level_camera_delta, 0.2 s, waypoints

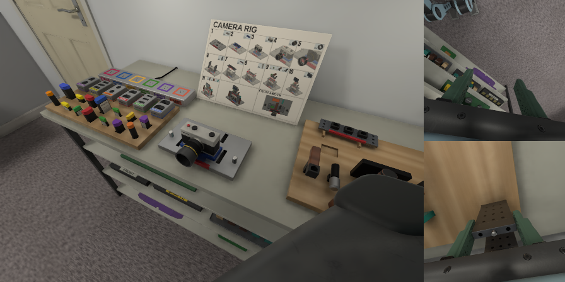R 710 365 300, 0 100 0, 47 0 88, 61. L -350 199 12, 0 100 0, -100 0 -3, 70. Base. Head -27 47. Camera 469, 0 73 69, 100 0 0

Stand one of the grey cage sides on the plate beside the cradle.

R500500500500500500488 L500500500 B500500500
